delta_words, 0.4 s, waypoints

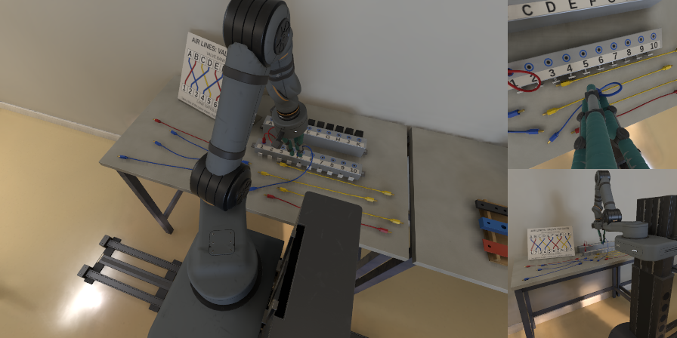R 149 674 549, 25 97 7, 95 -26 19, 17. Base. Camera 800, 0 82 57, 100 0 0

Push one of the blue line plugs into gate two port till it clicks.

R left 71 down 8 away 92 tipaway 1 tipright 7 close 17 B500500500
